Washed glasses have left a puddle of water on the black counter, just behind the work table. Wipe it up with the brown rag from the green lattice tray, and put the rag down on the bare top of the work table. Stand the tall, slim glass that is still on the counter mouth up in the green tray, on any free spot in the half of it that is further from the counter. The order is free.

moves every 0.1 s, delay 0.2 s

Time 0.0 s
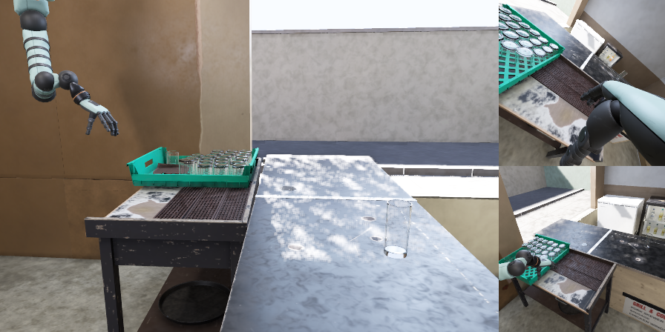C513 R355549635500600500600500491096t515488623i526605624m505606625r484606622l460602603e278509680

hold
R503503509500498500500t500503501i500497501m500496500r500496500l501497501
R507507524500496500500t500507501i499493501m500493500r501493500l501495503
R511511538500494500500t500510501i499490501m500490500r501491500l501493503
R514513546500494500500t500511500i499490500m500490500r501490500l501494503
R516514550500494500500t500510500i499491500m500489500r501490500l501495502
R515514551500494500500t500510500i499490500m500489500r501489500l501494502
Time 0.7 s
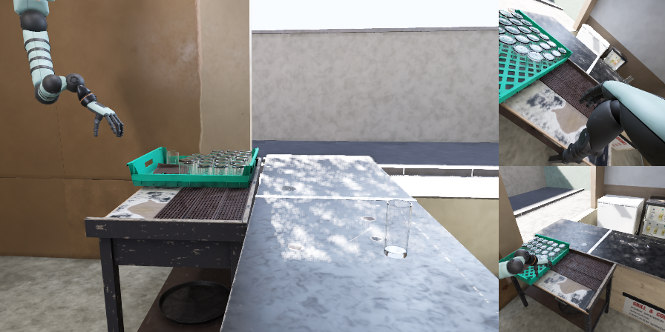C513 R360553650500600500600500498081t515499624i525594626m505596625r485596622l462595607e278513688

R515514550500496500500t500506500i500496500m500495500r500495500l502492502
R515515551500497500500t500505500i500497500m500495500r500495500l502493501
R515515551500497500500t500501500i500501500m500499500
R515514550500497499500t500512500i500494500m500497500
R516514550t500501500i500499500
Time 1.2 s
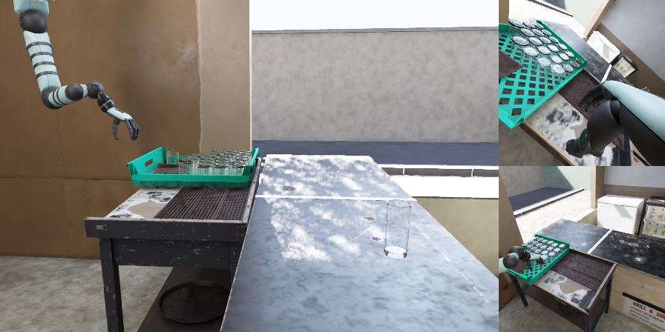C513 R367560675499600500600501506062t515509624i524586626m505585625r486585622l464585609e277519701

R515514551500499500500t500501500m500499500
R515514550500499500500t500496500i500500499
R515514550500499499500i500499500
R515514550500499499500i500499500
R515514550
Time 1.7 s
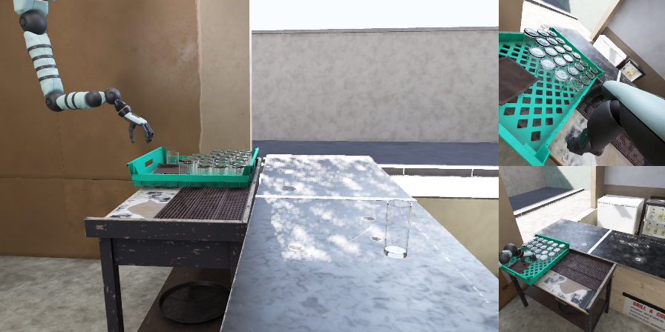C513 R376568703499600500600501509057t515511625i524584625m505584625r486584622l464584609e273522715

R516514550500499500500
R516514550500498500500
R516514550500498499500
R515514550500497499500
R515514550500496499500
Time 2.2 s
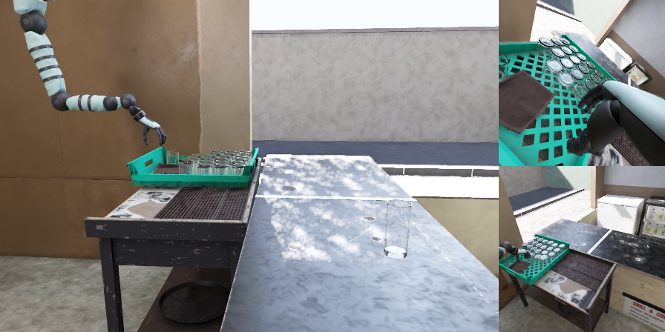C513 R385577733499600500599501512058t515511625i524583626m505584625r486584622l464584609e276522725

R516513550500496500500
R515514551500495500500
R516513551500493499500
R513512544501493500500
R511509535501495500500
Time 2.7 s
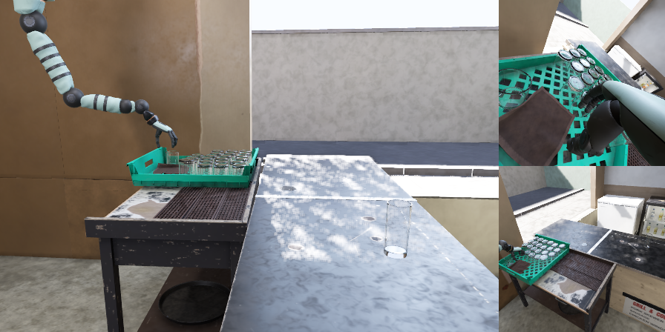C513 R394585761500600499598500522058t515511625i524583626m505584625r486584622l464584609e289517734

R507506521500497500500
R502503509500498500500
hold
hold
hold
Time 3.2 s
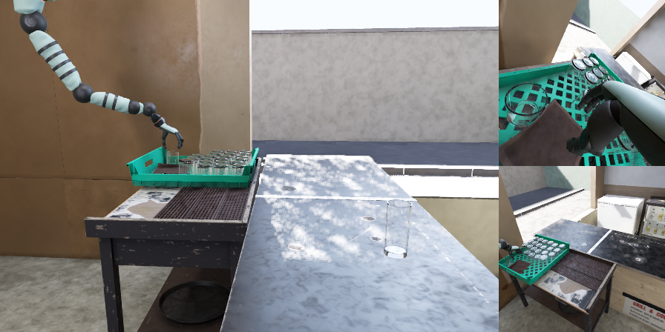C513 R397588772499600500596501527058t515511625i524583626m505584625r486584622l464584609e295513739

R500502500
R500508500e499509500
R500515500e499518500
R500522500e499522500
R500526500e501521500
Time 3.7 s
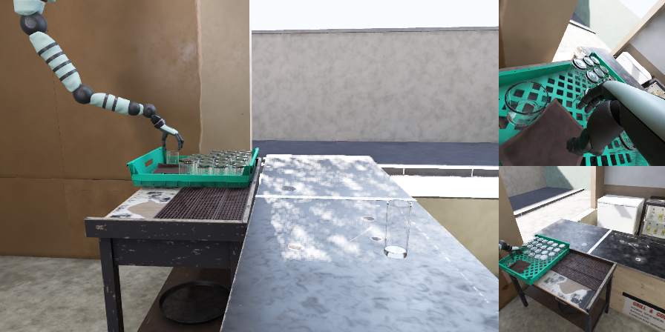C513 R397591771500600500596500527058t515511625i524583626m505584625r486584622l464584609e295517739

R500525500e501521500
R500522500e500521500
R501521500e500521500
R500522500e500521500
R500521500e499521500
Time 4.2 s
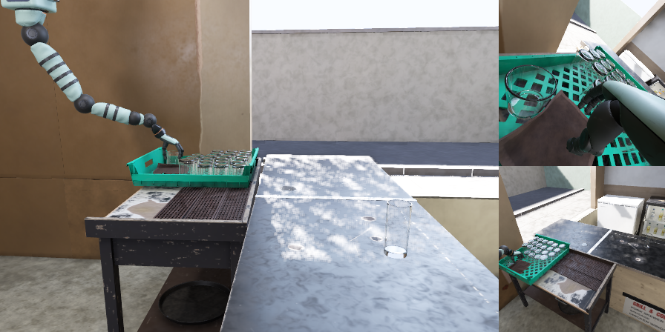C513 R397605771500600500596500527058t515511625i524583626m505584625r486584622l464584609e296529739

R500520500e499521500
R500516500e498522499
R500509500e497517499
hold
hold
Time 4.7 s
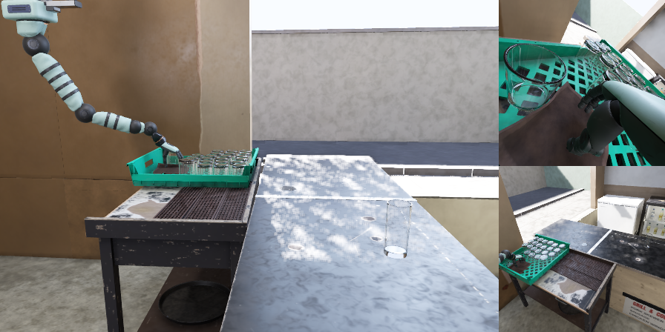C513 R397614771500600500596500527058t515511625i524583626m505584625r486584622l464584609e296538739

hold
hold
hold
R500502500
R500504500
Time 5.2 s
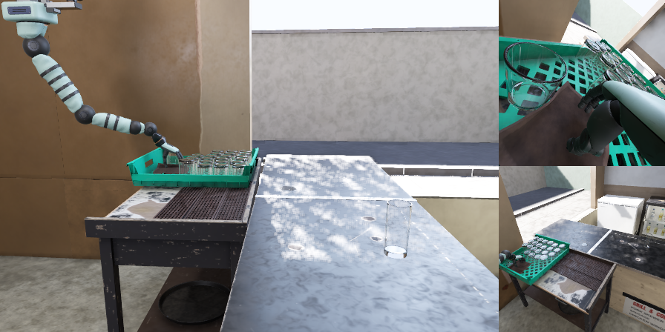C513 R397614771500600500596500527058t515511625i524583626m505584625r486584622l464584609e295540739

R500505500
R500506500
R500506500
R500506500
R501505500
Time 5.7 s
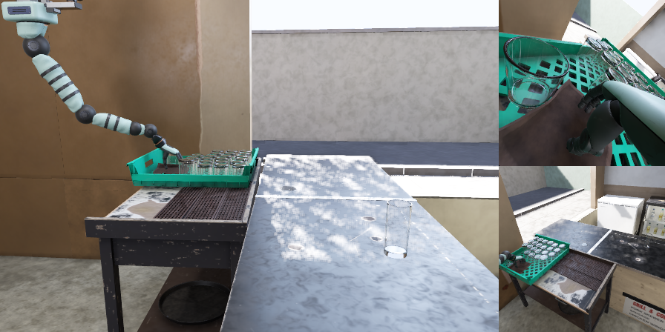C513 R397616771500600500596500527058t515511625i524583626m505584625r486584622l464584609e296540739

R500506500
R499506500
R499507500
R499500500
hold
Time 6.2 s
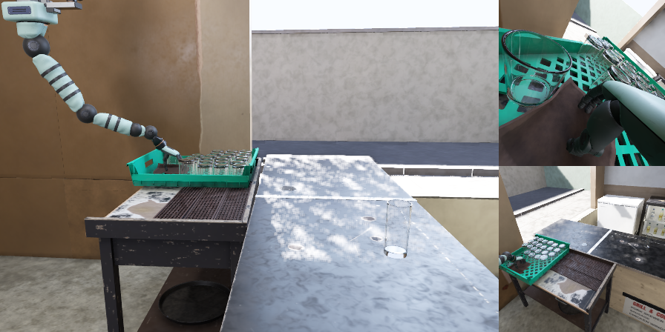C513 R397618772500600500596500527059t515509624i524583625m505583625r486584622l464584609e297539739

hold
hold
hold
hold
R499501499t501507500i499493500m500493500r501493500l501493500
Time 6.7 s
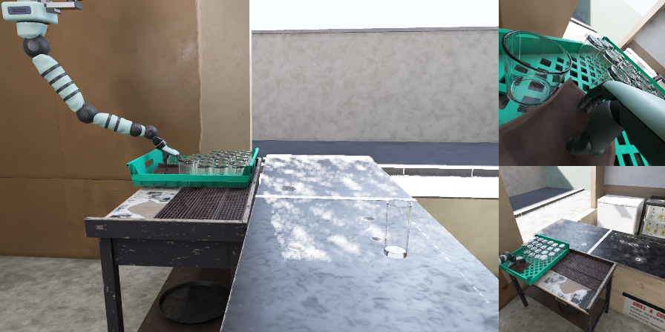C513 R397618772500600500596500527058t515510624i524583626m505583625r486584622l464584609e297539739

Rt503522500i499489501m500489502r501488501l503484501
Rt503526500i499486499m500486499r501484498l503484500
Rt503525498i499485498m500485497r501484497l503485499
Ri499485497m500485496r501485496l503486498
Ri499487498m500487497r501487497l502488499
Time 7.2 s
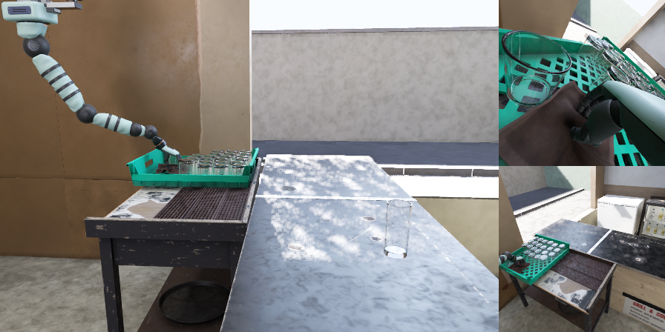C513 R397618771500600500596500527018t518535625i522568625m505568624r487567620l468566609e297539739

Rt501503500i499488498m500487497r501488497l502490498
Ri499487497m500487496r501488496l501494499
Ri499487495
hold
hold
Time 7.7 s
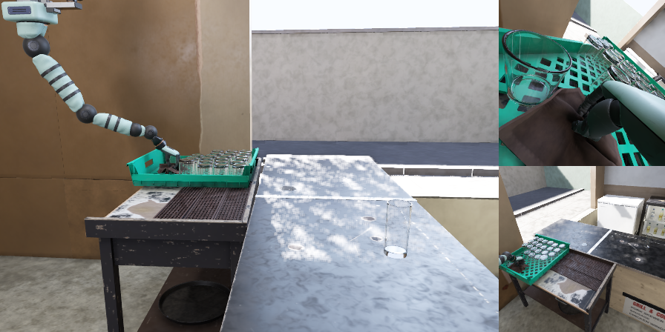C513 R397618771500600500596500527000t519538625i521556624m505551621r489548615l471552607e297539739

R499487500t496502499i500499500m500507504r499509506l499505502
R499472500i501506502m500505505r499509507l500502502
R500460500m500503504r500505505l500500501
R501453500m500498501r500499502l501496500
R500450500500500499500m500496501r500496501l501496500
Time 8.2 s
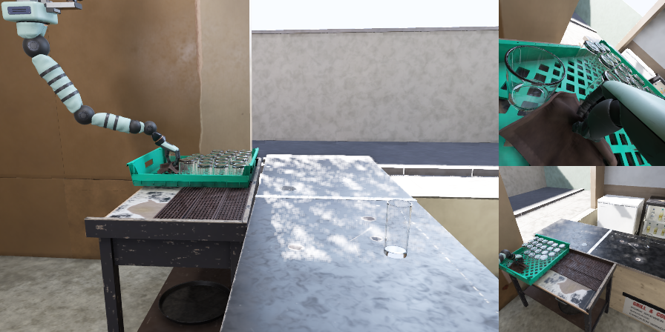C513 R397610771500600500596500527004t516537625i521558625m505554624r489554621l470554609e295541738

R500451500500500498500m500496500r500495500l501496500
R499452498501500498500m500495500r500495500
R498452493501501497500t500510497i500497499m500497498r500500499l500502500
R495458482501503496500t503527489i499488496m500493496r500501500
R491466471502505495500t505541478i498480492m500488493
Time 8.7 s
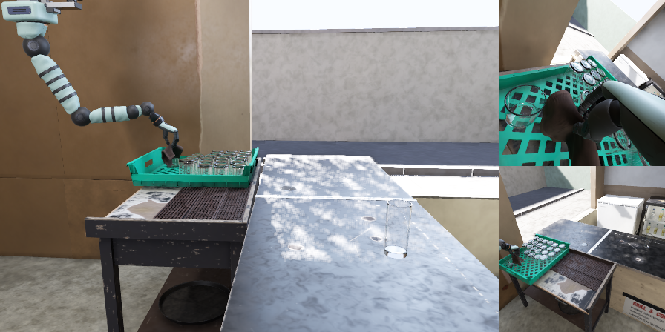C513 R397583771503600501596497527005t515536625i522560625m505551626r489548622l472549609e291543737

R488477460501507494500t506542474i498480491m500485492
R487487455501508494500
R486493454501509495500t507541474l500499500
R487494452501510495500
R487494453500510496500
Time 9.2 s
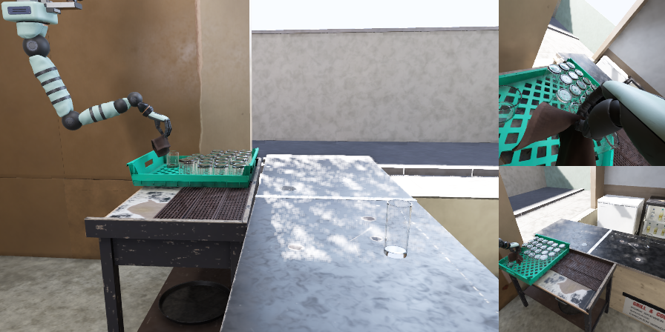C513 R391569752514599502598486515000t515541624i521556624m505553626r489550622l471552609e282547731

R488494454500509497500
R490495463500507498500
R492497472500506499500
R496499486
hold
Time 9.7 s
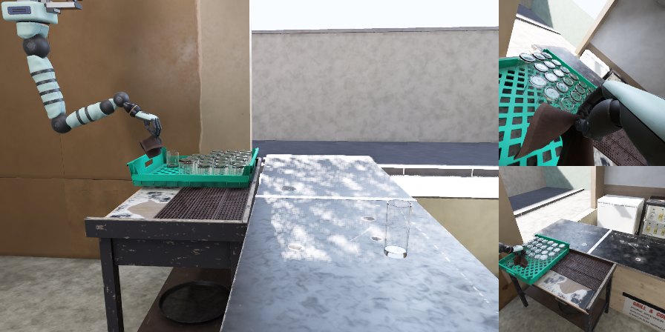C513 R385565728521598500598479499000t515541623i521556624m505554626r489550622l471551609e271550726

R501499500
hold
hold
B501500500
B505498500
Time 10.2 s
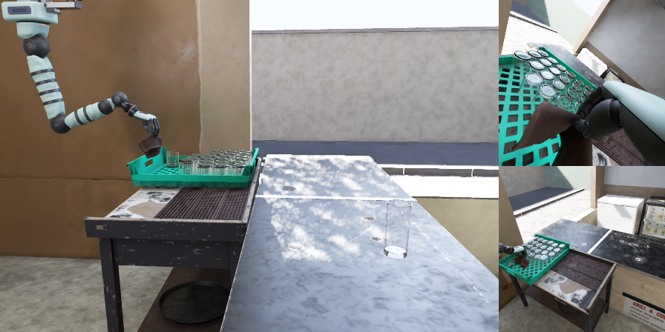C513 R384565726521598500598479497000t515541623i521556624m505554626r489550622l471551609e270550725

B512496500
B519493500
B526491501
B532489501
B538487501
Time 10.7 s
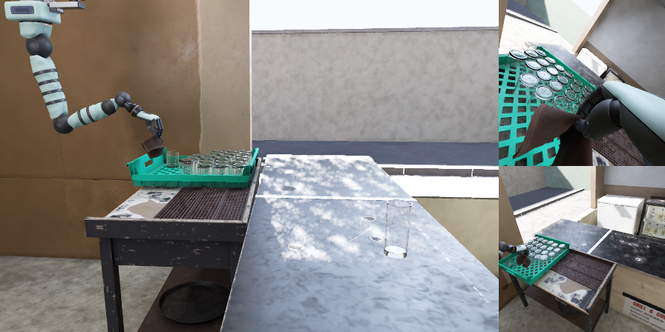C513 R392565723521598500598479498000t515541623i521556624m505554626r489550622l471551609e277550722

B543485501
B548483501
B552481501
B556480501
B560479501
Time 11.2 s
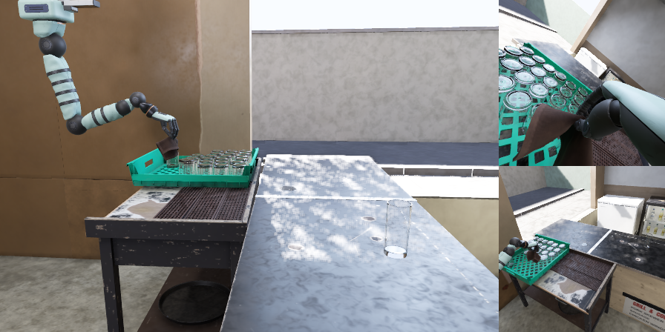C513 R415565713521598500598479498000t515541623i521556624m505554626r489550622l471551609e301550711

R500500500 B563478501
B565477501
B566477501
B567476501
B567476501
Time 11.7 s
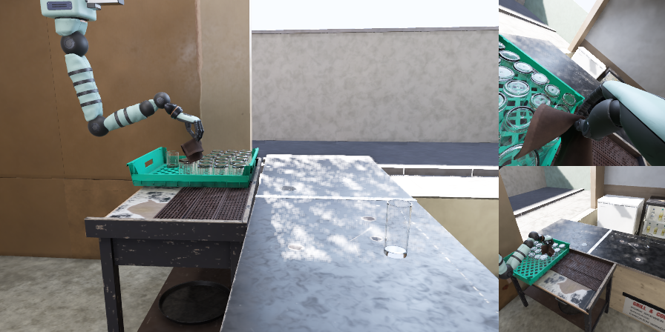C513 R449565698521598500598479498000t515541623i521556624m505554626r489550622l471551609e335550696

B567477501
B565477501
B564478501
B561479501
B558480501
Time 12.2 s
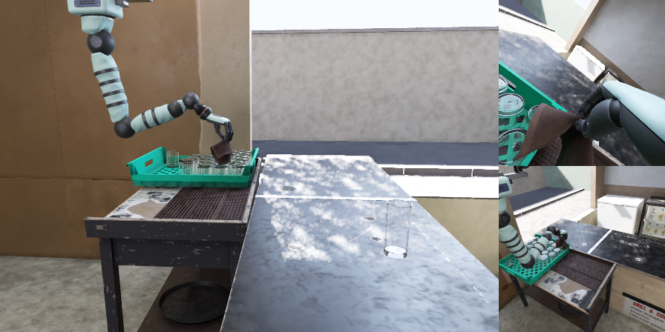C513 R481565684521598500598479499000t515541623i521556624m505554626r489550622l471551609e363550683

B554481501
B550482501
B545484501
B539486501
B534488501
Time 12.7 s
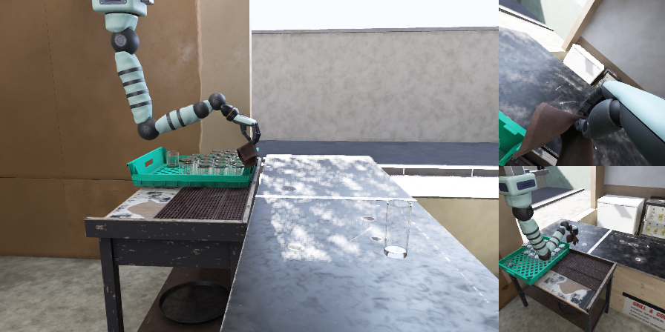C513 R510565671521598500598479499000t515541623i521556624m505554626r489550622l471551609e393550670

B528490501
B522492500
B515495500
B509497500
hold
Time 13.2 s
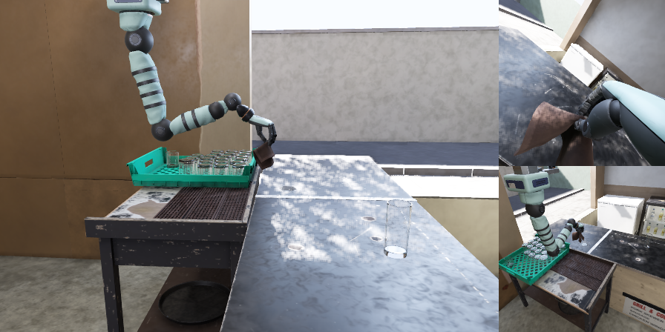C513 R526565664521598500598479499000t515541623i521556624m505554626r489550622l471551609e412550662

hold
hold
hold
hold
R501502500
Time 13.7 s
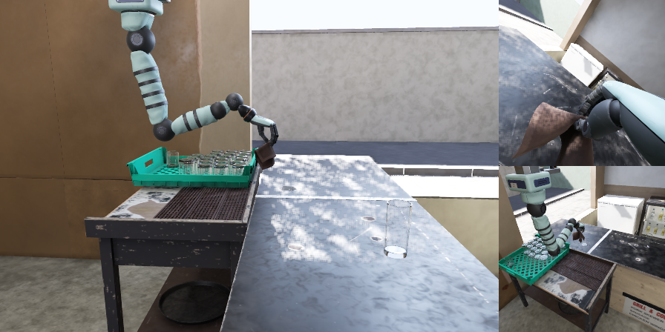C513 R527565664521598500598479499000t515541623i521556624m505554626r489550622l471551609e413550661

R509510498
R518519496500501500500
R524529494500502501500
R526537494500502502500
R524541494500501502500
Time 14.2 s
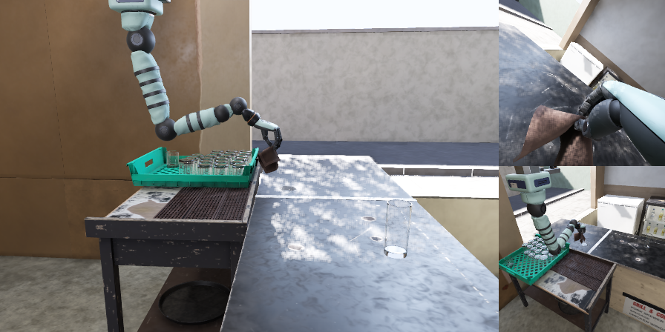C513 R534573663520598500598480498000t515541623i521556624m505554626r489550622l471551609e417549661

R521544495500501502500
R515546496500502502500
R511545497
R506540498499501501500
R503534499
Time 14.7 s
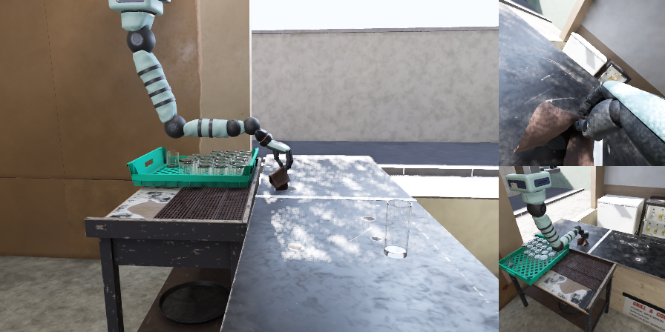C513 R544595660516599500599484496000t515541623i521556624m505554626r489550622l471551609e425547661

R502525500
R500519500
R499511500
hold
hold
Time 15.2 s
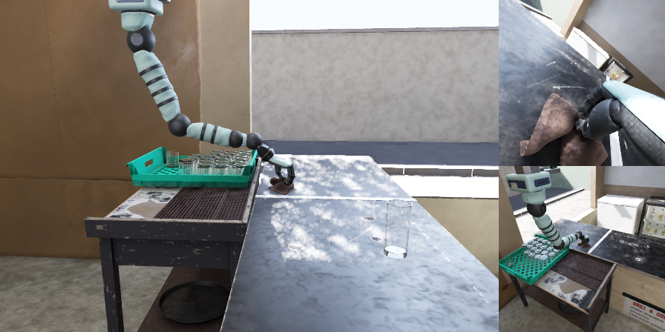C513 R545610660515599499599485495000t515541623i521556624m505554626r489550622l471551609e429545661

hold
R501501504
R505501511
R510501513
R516500507
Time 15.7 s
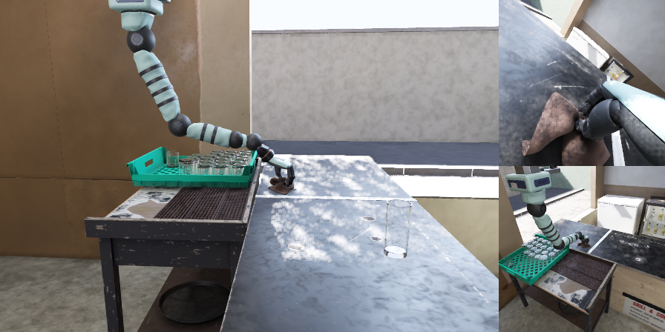C513 R545610661515599499599485495000t515541623i521556624m505553626r489550622l471551609e429545661

R517500497
R513500487
R505501480
R497501476
R490501480
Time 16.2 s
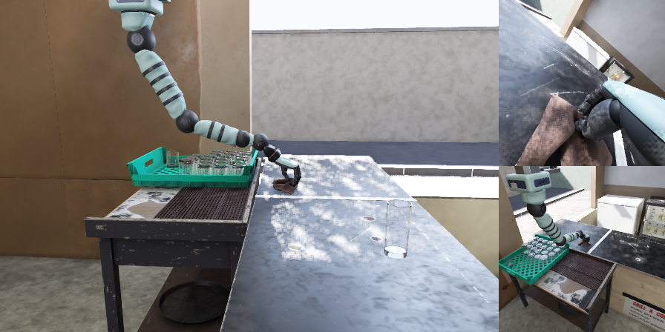C513 R552611660515599499599485495000t515541623i521556624m505553626r489550622l471551609e437542661

R481503488
R477504499
R480503510
R487502520
R494503526
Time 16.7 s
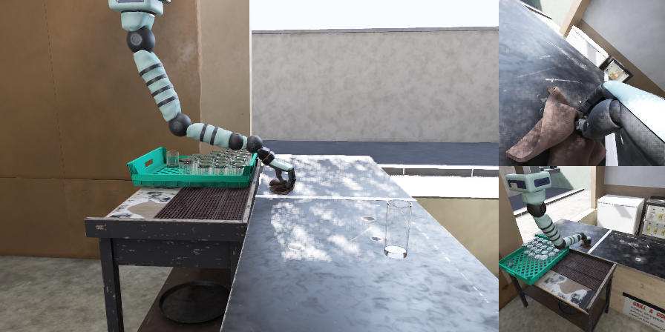C513 R544612654515599499599485495000t515541623i521556624m505554626r489550622l471551609e430545658

R502503527
R511502526
R519502520
R526501510
R527500497
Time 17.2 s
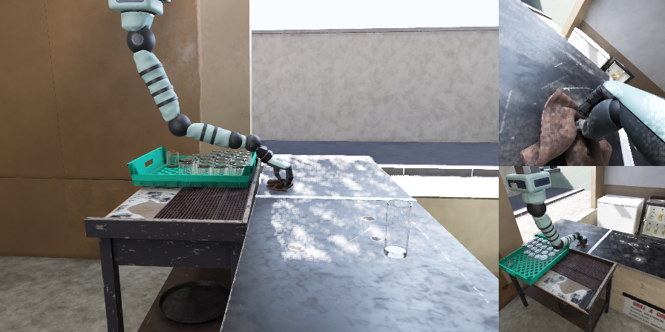C513 R545612667515599499599485495000t515541623i521556624m505553626r489550622l471551609e429545663

R523499484
R516499474
R507500469
R498501469
R489502470
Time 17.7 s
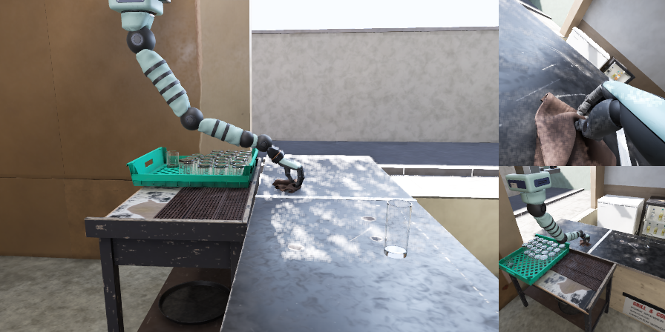C513 R556612661515599499599485495000t515541623i521556624m505553626r489550622l471551609e443539662

R481502475
R473503484
R470505497
R471505510
R475506522
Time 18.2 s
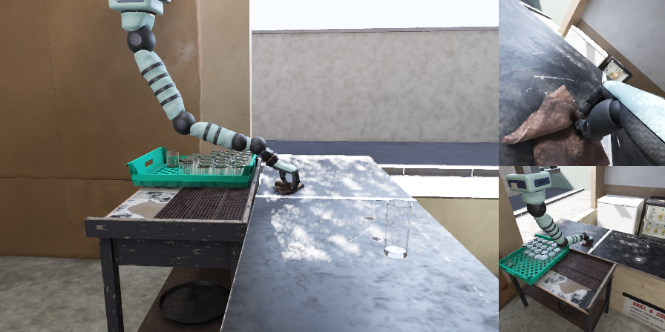C513 R546612649516599499599484495000t515541623i521556624m505554626r489550622l471551609e432544656

R482506531
R491506536
R500506538
R509505536
R518504531
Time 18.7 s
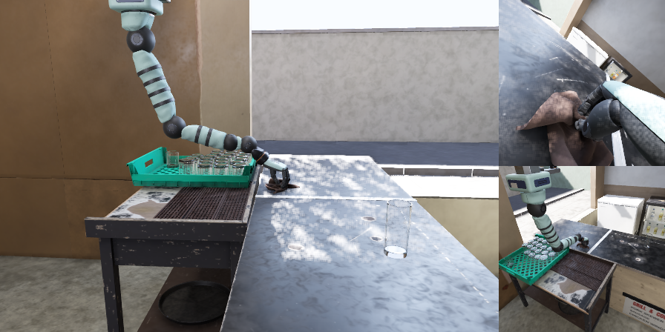C513 R540613661516599498599484495000t515542623i521556624m505554626r489550622l471551609e424547661

R525503522
R530501509
R530500495
R525499481
R516499472
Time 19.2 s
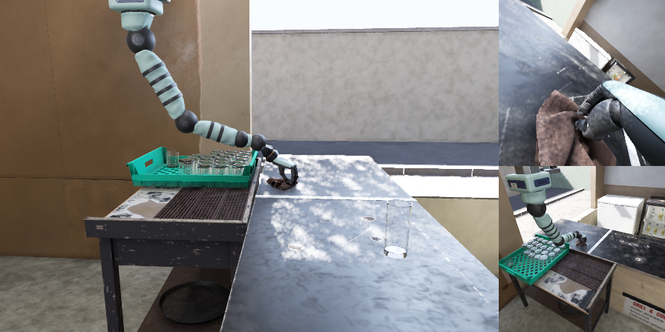C513 R552612671515599499599485495000t515541623i521556624m505554626r489550622l471551609e436542665

R507500467
R499500466
R490501468
R482503473
R474504481
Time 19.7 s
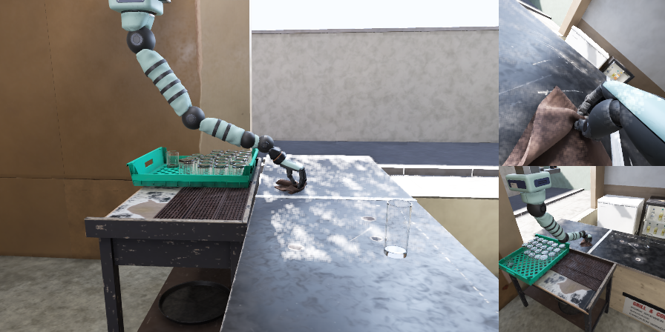C513 R556612653515599499599485495000t515541623i521556624m505554626r489550622l471551609e443538657

R475503489
R485503496500500501500
R495503500
hold
hold
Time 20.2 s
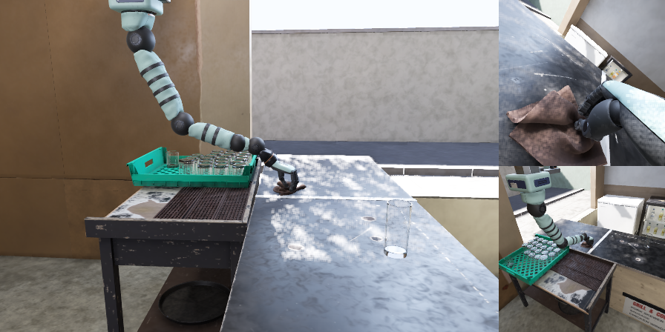C513 R548612647515599499599484495000t515541623i521556624m505554626r489550622l471551609e434543655

R494487500
R489473499
R486462499500502500500
R485454498500503499500
R479453498500503499500
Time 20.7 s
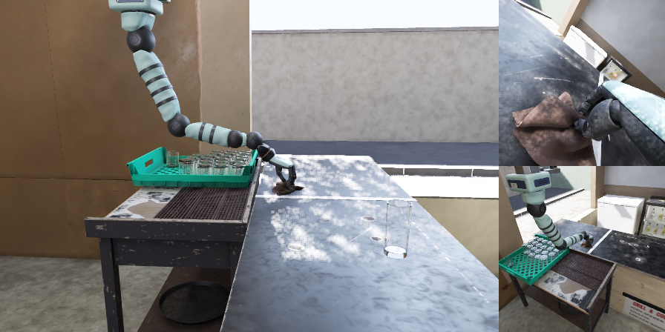C513 R544605647515599499599485495000t515541623i521556624m505554626r489550622l471551609e430545656

R473457496500503499500
R466463495500504499500
R460468494500504499500
R455476494500504499500
R453483494500505499500
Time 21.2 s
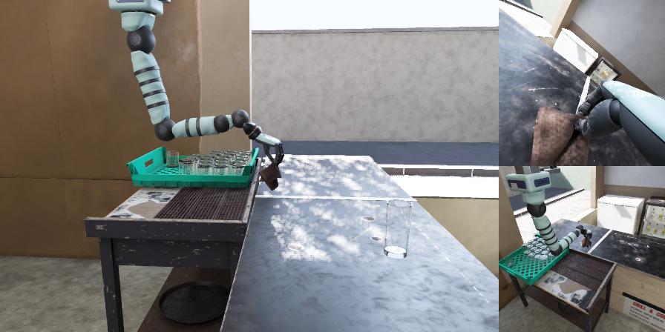C513 R529581645518598498598482488000t515542623i521556624m505554626r489550622l471551609e415550658

R451488494500506500500
R451490493500505500500
R460492494500504500500
R470495496500503500500
R485497498
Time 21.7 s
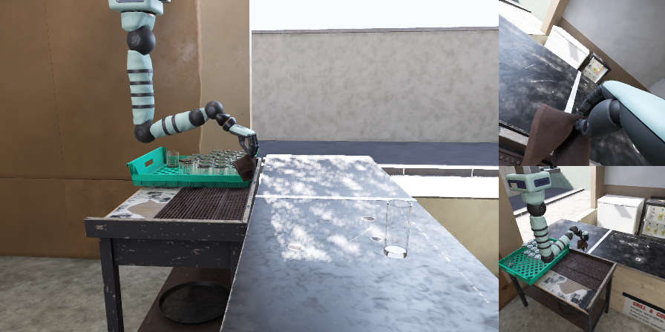C513 R501572641519598496596481479000t514542623i521556624m505554626r489550622l471551609e388552663

hold
hold
hold
hold
hold
